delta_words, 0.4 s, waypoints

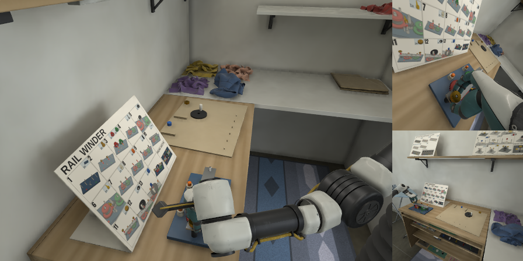R -3 562 425, 0 100 -1, -22 1 98, 30, tips 14 25 124, 24 72 126, 6 69 125, -10 43 56, -22 42 51. Base. Camera 642, 0 54 84, 100 0 0

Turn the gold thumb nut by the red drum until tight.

R right 1 away 2 ccw 48 tipleft 1 open 2t500499500i500499500m500501500r500499504l500498503 B500500500
